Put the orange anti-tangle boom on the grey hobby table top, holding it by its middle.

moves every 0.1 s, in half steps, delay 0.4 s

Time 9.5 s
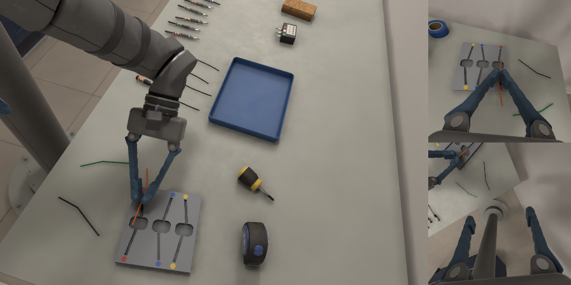C557 R421590301500600500440500420124e337524298 L478636305483567427403500522002e437533323

L509506578503500500500
L508514559
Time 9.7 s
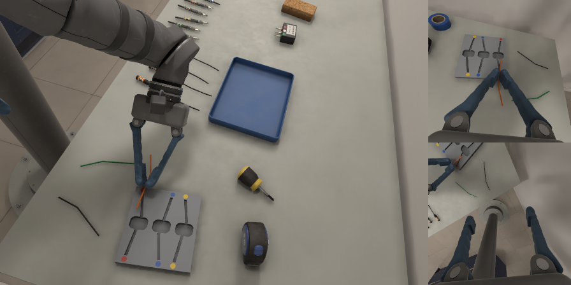C557 R421590301500600500440500420124e337524298 L479636315484567428403500522002e439537323

L505522542504502499500
L503526525506502500500
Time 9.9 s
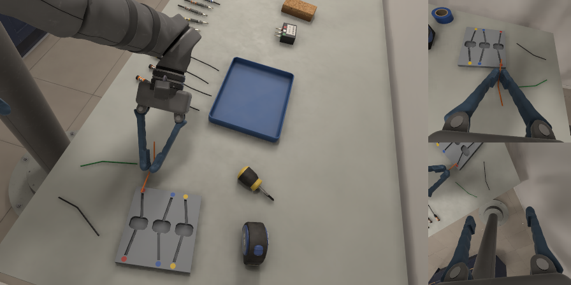C557 R421590301500600500440500420124e337524298 L480636321484567428402501522002e443538324

L500526511
L500520503504500499500
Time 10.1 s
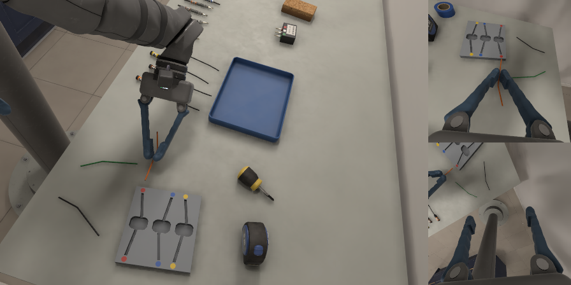C557 R421590301500600500440500420124e337524298 L480637327484568428402500522002e447539326

hold
L500506500
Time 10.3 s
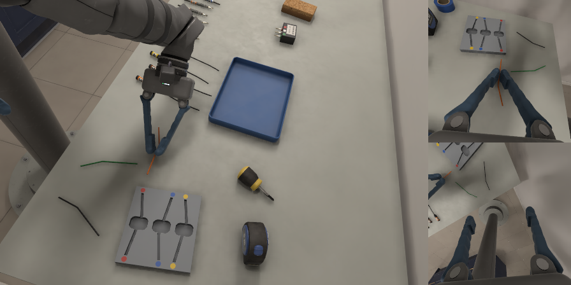C557 R421590301500600500440500420124e337524298 L481639329484569429403500523002e449541326

hold
hold
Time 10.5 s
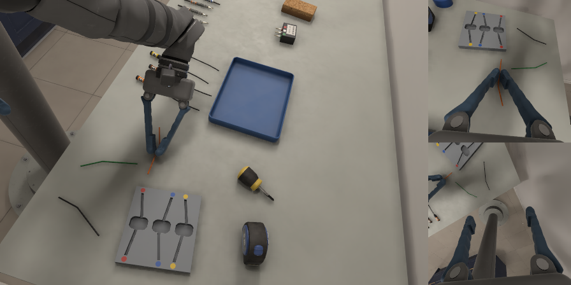C557 R421590301500600500440500420124e337524298 L481641330484570430403500523002e448543326

hold
L500500500500500500507
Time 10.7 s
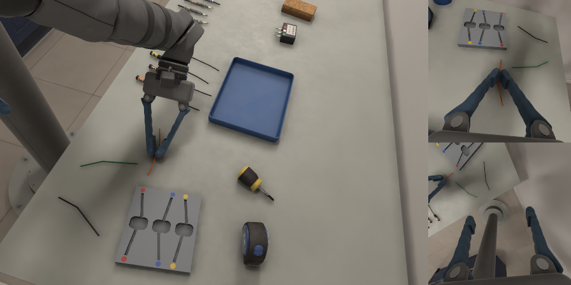C557 R421590301500600500440500420124e337524298 L481641330484570431403500523002e448543326

hold
hold
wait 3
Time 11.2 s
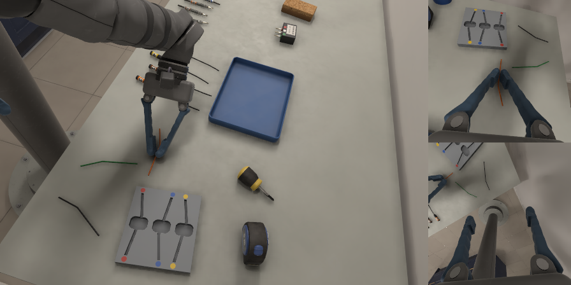C557 R421590301500600500440500420124e337524298 L481641330484570431403500523002e448543326

L500498500
L500488503
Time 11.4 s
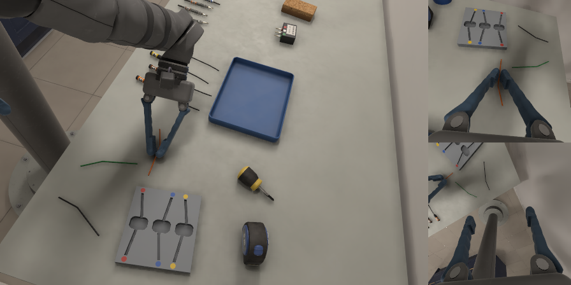C557 R421590301500600500440500420124e337524298 L481641330484570431403500523013e448543326

L501474507500500500540
L504448516500500500540
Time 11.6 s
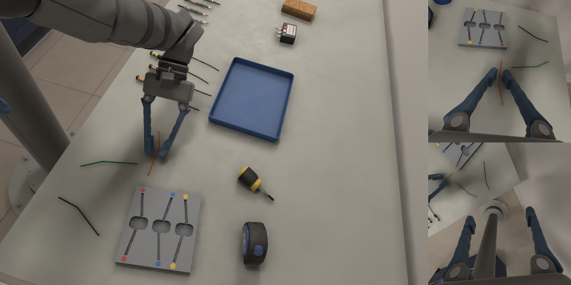C557 R421590301500600500440500420124e337524298 L481641330484570431403500523013e448543326

L507426524499500501540
L510408533499500501540
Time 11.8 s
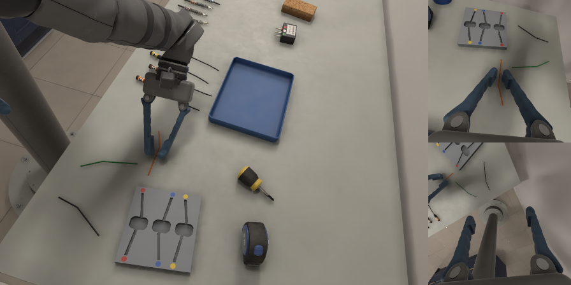C557 R421590301500600500440500420124e337524298 L481641330484570431403500523013e448543326

L509402538500500500540
L508416537501500501540
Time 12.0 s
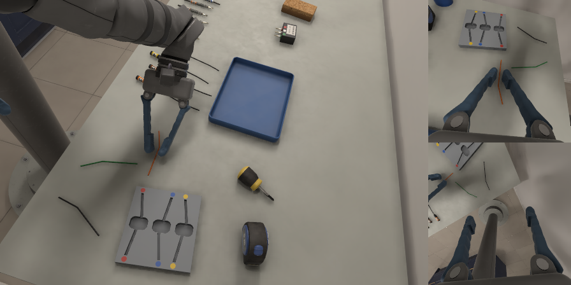C557 R421590301500600500440500420124e337524298 L481636331484570431403501523013e448540326

L507436530500500503540
L504462518499502501540
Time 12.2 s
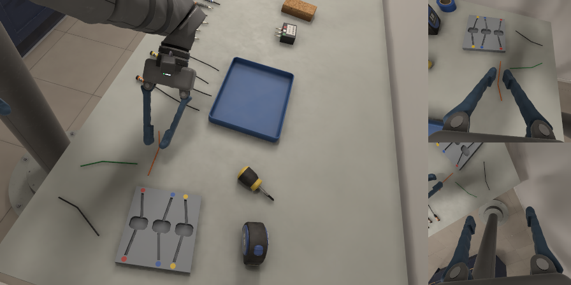C557 R421590301500600500440500420124e337524298 L482630333484570430403501522039e450534327

L503482509499502501529
hold
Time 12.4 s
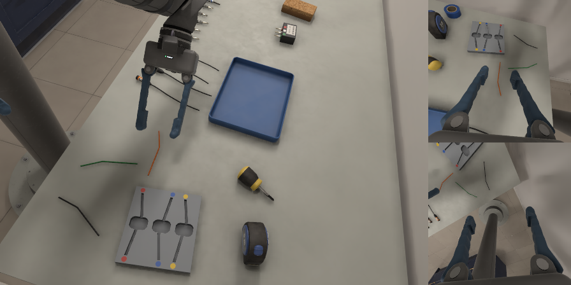C557 R420590301500600500440500420124e337524298 L482621337485571431402501522090e452526329

hold
L500500500500500500500
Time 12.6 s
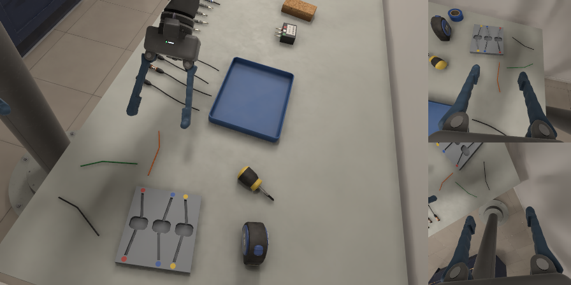C557 R421590301500600500440500420124e337524298 L483618339484570431402500522112e453522330

hold
hold
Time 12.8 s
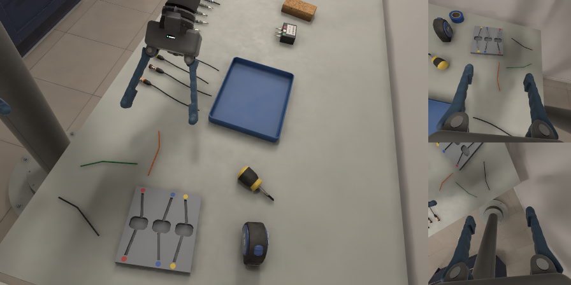C557 R421590301500600500440500420124e337524298 L483618339484570430403500523124e454521330

hold
hold
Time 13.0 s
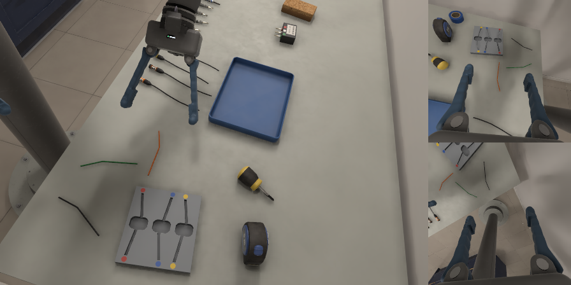C557 R421590301500600500440500420124e337524298 L483618339484570430403500523124e454521331

hold
hold
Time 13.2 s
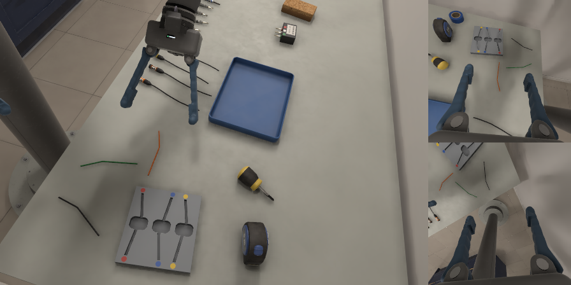C557 R421590301500600500440500420124e337524298 L483618339484570430403500523124e454521331

hold
hold
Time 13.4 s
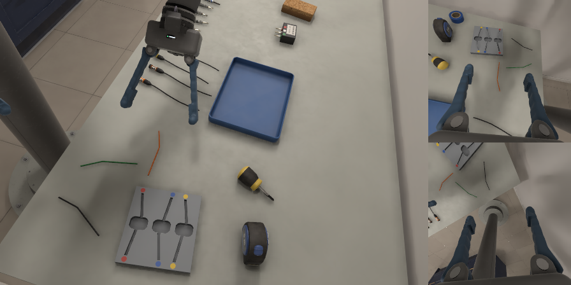C557 R421590301500600500440500420124e337524298 L483618339484570430403500523124e454521331

hold
hold
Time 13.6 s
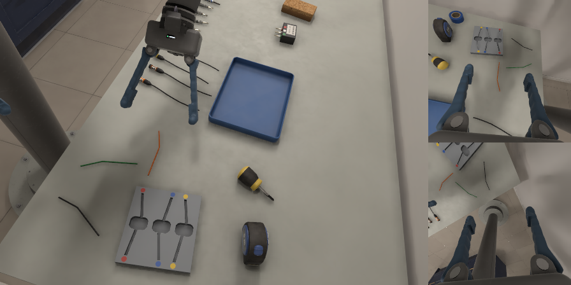C557 R421590301500600500440500420124e337524298 L483618339484570430403500523124e454521330

done
